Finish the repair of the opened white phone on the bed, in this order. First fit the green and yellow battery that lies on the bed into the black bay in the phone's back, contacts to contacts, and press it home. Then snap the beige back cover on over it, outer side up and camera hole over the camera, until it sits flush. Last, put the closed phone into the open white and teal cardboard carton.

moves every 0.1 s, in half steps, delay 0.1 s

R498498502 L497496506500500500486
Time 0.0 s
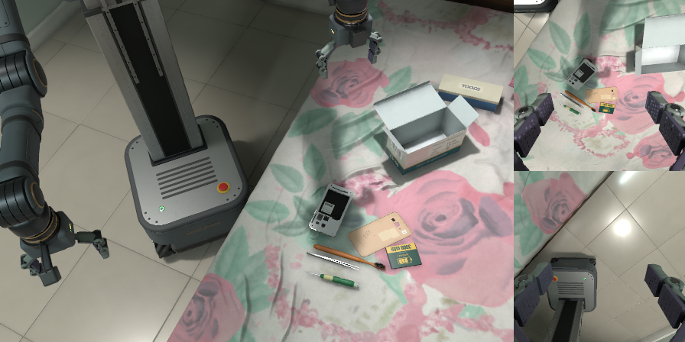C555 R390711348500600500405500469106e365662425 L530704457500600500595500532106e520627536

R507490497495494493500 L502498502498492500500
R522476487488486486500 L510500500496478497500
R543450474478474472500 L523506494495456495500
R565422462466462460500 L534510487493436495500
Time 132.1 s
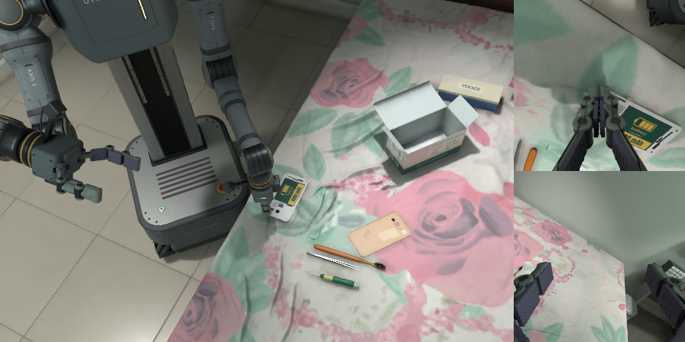C555 R427664362592513464474450417106e357718432 L475797423501600500504500600000e450737501

L502500502500670500500
L500502502500668498500
L500502502500668498500
L500502502500668498500
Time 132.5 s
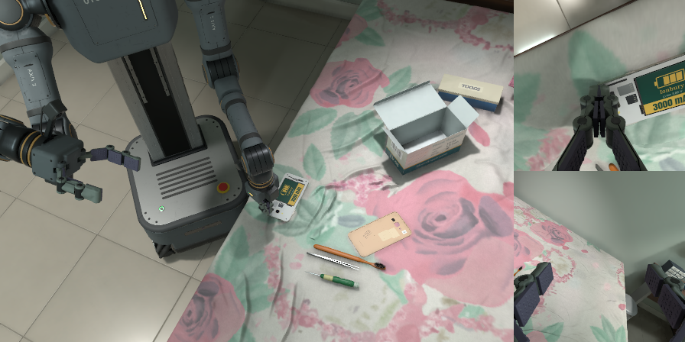C555 R427664362592513464474450417106e357718432 L475797423500600499581500559000e450737501

L500500500502668498500
L502500500502670498500
L502500500502670498500
L500502502500670500500
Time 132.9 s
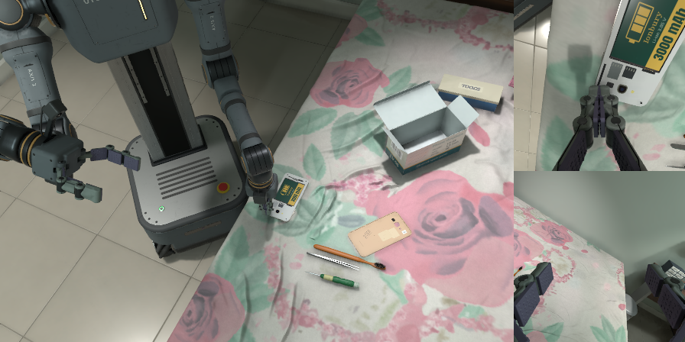C555 R427664362592513464474450417106e357718432 L475797423500600500596499474000e450737501

L500500502500668500500
L500500502500668500500
L500500502500668498500
L500502502500668498500
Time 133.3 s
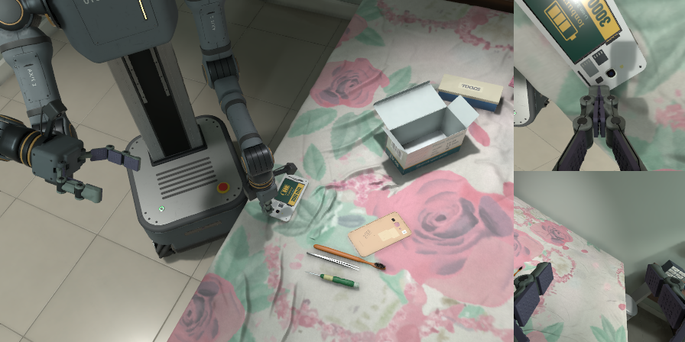C555 R427664362592513464474450417106e357718432 L475797423500600500539500408000e450737501

L500502502500668498500
L500500502500668500500
L500500502502660500500
L500500502500618500500
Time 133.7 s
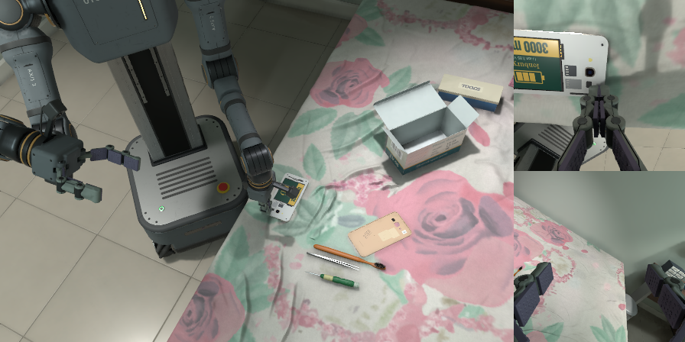C555 R427664362592513464474450417106e357718432 L475797423501600500453500412000e450737501

L500500500500570500500
hold
L500500500500512500500
hold
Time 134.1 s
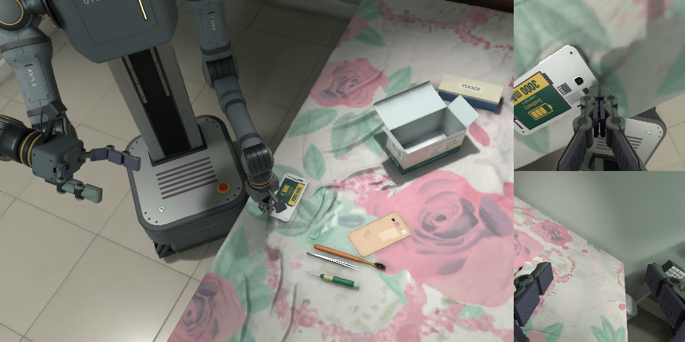C555 R427664362592513464474450417106e357718432 L475797423500600500416500446000e450737501

hold
hold
L502496502
L501492504500492500500
L501490504500450500500
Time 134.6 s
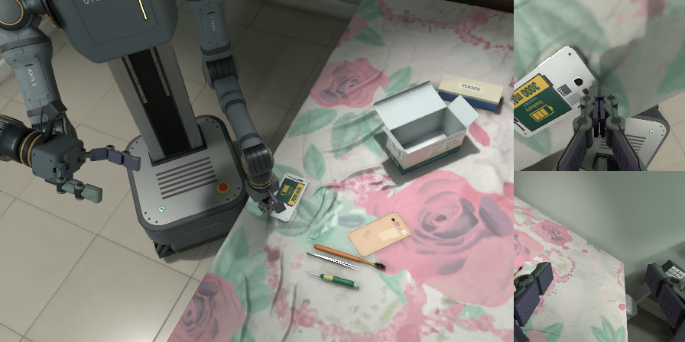C555 R427664362592513464474450417106e357718432 L475797423500600500415500448000e450737501

L500492502498402500500
L500494502498362500500
L500498502498344500500
L500498500500336500500
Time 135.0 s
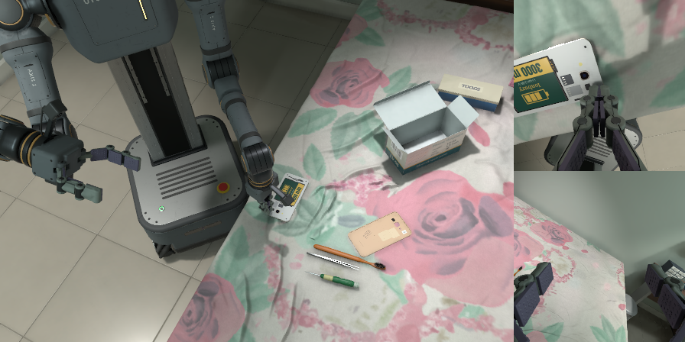C555 R427664362592513464474450417106e357718432 L475796423501600500441500419000e450737501

L500498500500334502500
L500498500500332502500
L500498502498332500500
L500498502498332500500
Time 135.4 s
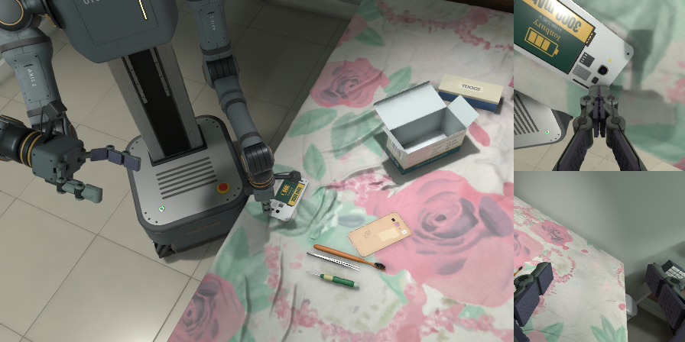C555 R427664362592513464474450417106e357718432 L475796423500600500525500403000e450737501

L500498502498334500500
L498498502500334502500
L498498500500332502500
L500498500500332502500
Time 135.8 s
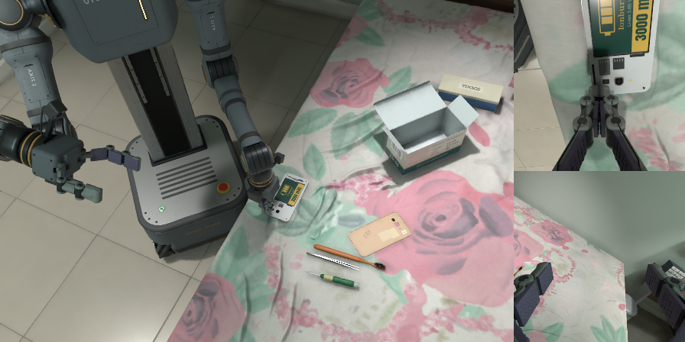C555 R427664362592513464474450417106e357718432 L475796423501600499591499459000e450737501

L500498500500332500500
L500498502500332500500
L500498502498332500500
L500498502498334500500
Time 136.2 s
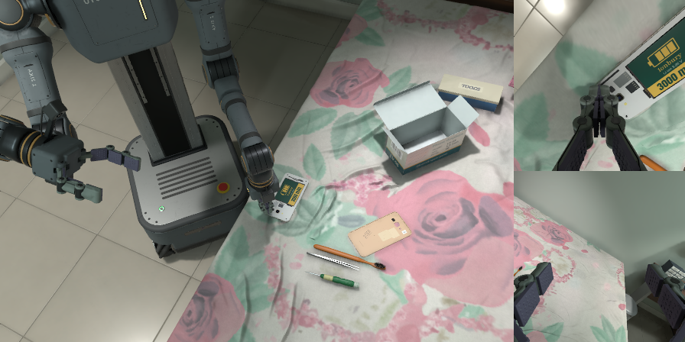C555 R427664362592513464474450417106e357718432 L475796423500600500589500546000e450737501

L500498502498334500500
L500498502498334502500
L500498502498332502500
L500498502498332502500
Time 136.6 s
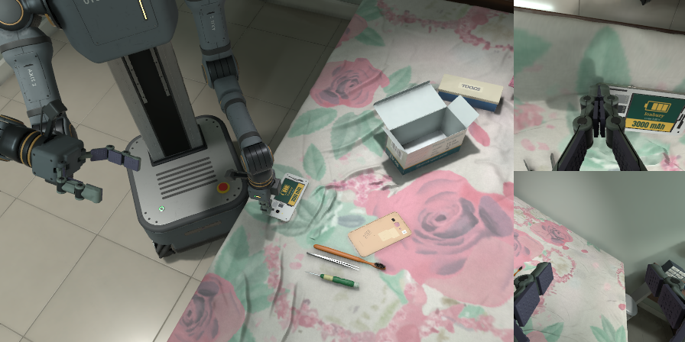C555 R427664362592513464474450417106e357718432 L475796423501600500520500598000e450737501

L500498500500332500500
L500498500500332500500
L500498500500332500500
L500498502498332500500
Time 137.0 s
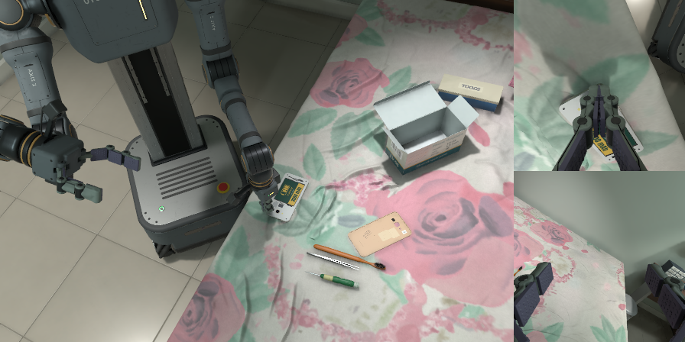C555 R427664362592513464474450417106e357718432 L475796423501600500436500576000e450737501

L500500502498342500500
L500504502498382500500
L500510502498440500500
L500510502500520500500
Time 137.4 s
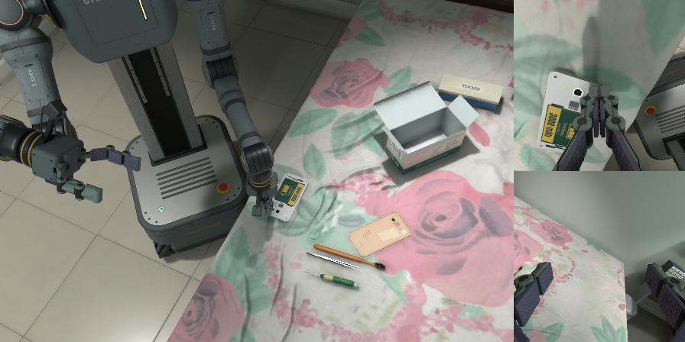C555 R427664362592513464474450417106e357718432 L475796423501600500400501503000e450737501

L500506500500588500500
L500502500500634500500
L500502500502656500500
L500502502502666500500
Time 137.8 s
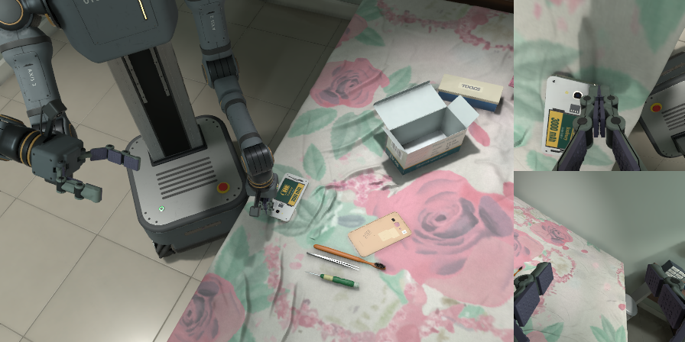C555 R427664362592513464474450417106e357718432 L475797423501600499404501528000e450737501

L498502502502668500500
L498502502500670500500
L498502502500670500500
L500502502500670500500
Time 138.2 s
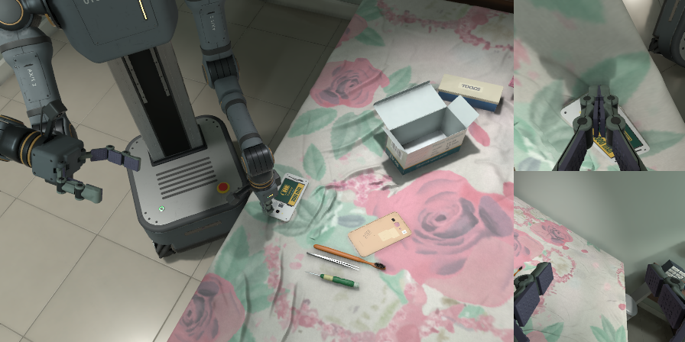C555 R427664362592513464474450417106e357718432 L475797423501600500450501587000e450737501

L500502502502670498500
L500502502502670498500
L500502502502670498500
L500502502502670500500
